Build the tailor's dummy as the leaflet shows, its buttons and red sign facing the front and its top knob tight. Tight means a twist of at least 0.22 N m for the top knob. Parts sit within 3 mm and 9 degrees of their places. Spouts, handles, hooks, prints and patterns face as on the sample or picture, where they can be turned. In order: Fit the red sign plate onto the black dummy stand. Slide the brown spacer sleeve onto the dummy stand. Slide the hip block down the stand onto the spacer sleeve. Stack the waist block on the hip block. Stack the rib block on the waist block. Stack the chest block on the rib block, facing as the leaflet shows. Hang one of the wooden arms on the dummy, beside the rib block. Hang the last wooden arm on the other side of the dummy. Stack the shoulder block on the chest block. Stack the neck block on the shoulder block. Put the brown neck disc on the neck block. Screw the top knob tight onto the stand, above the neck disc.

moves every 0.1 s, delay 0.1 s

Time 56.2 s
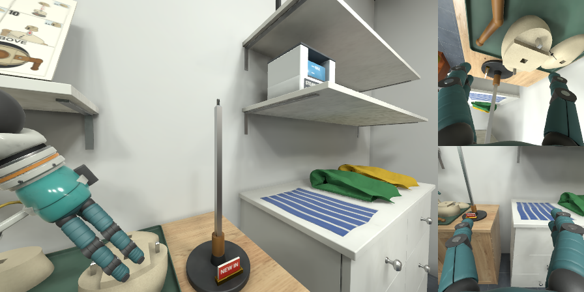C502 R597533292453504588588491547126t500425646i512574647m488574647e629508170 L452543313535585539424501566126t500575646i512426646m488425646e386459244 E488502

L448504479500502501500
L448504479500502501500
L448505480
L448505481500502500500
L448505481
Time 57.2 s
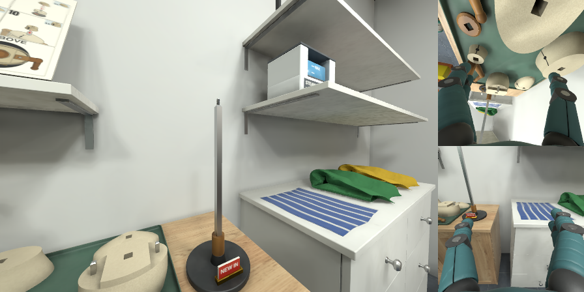C502 R597533292453504588588491547126t500425646i512574647m488574647e629508170 L396548291537586535430501572126t500575646i512426646m488425646e369463205 E488502

L460506482499513502500
L470507487500512502500
L482507492500508502500
L492506496500504501500
L497504499
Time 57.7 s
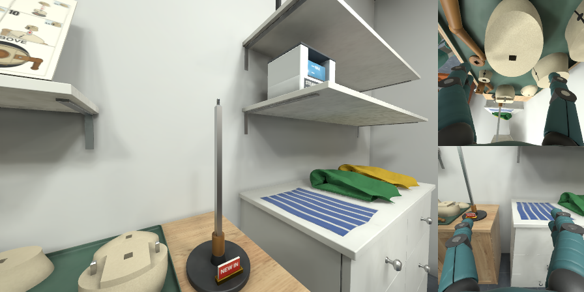C502 R597533292453504588588491547126t500425646i512574647m488574647e629508170 L380551283541587527445500584126t500575646i512426646m488425646e368466202 E488502

hold
hold
hold
L500503500t500495500i500505500m500506500e501497504
L500508500499501501500e501499506
L499514501i500505500m500505500
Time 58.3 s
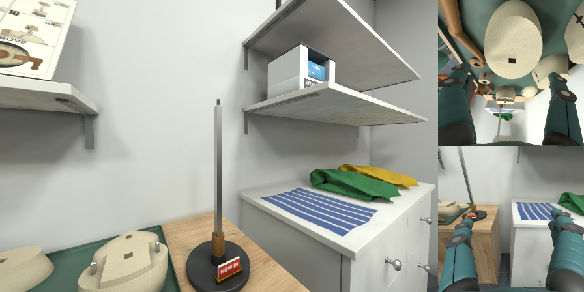C502 R597533292453504588588491547126t500425646i512574647m488574647e629508170 L379553283541588526446500584126t500572646i512429647m488429647e368466203 E488502

L499521500500502500500t500497500i500504500m500504500
L499523500t500497500i500505500m500505500
L499524501500501500500t500497500i500504500
L499521501t500497500i500504500m500504500
L500516500t500497500i500504500m500504500
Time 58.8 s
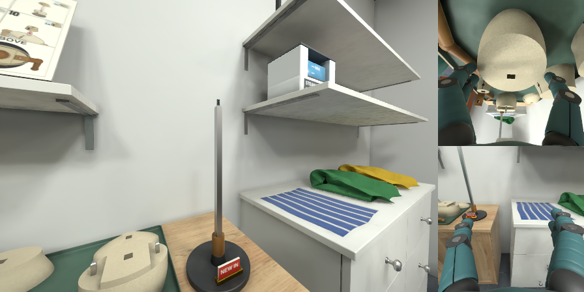C502 R597534293453504588588491547126t500425646i512574647m488574647e629508170 L379563283541588525448500586114t500567646i512436647m488436647e368471207 E488502

L500510500i500504500m500504500
L500506500t500501500i500499500m500501500
Lt500486503i500509502m500510502
Lt500471502i500520502m500520502
Lt500460501i500530502m500529502
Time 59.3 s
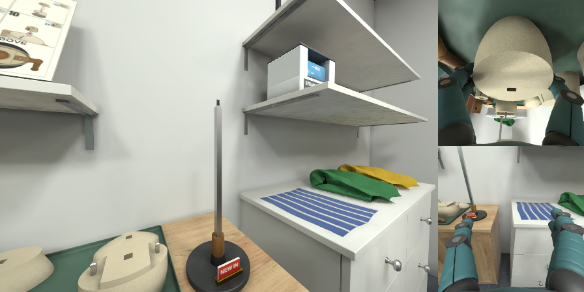C502 R597534293453504588588491547126t500425646i512574647m488574647e629508170 L379568283541588525448500586111t500566646i512438647m488438647e368473209 E488502

Li500529501
Lt500461499i500531500m500532500
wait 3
L500498500
L501494500
L504486500
L509478501
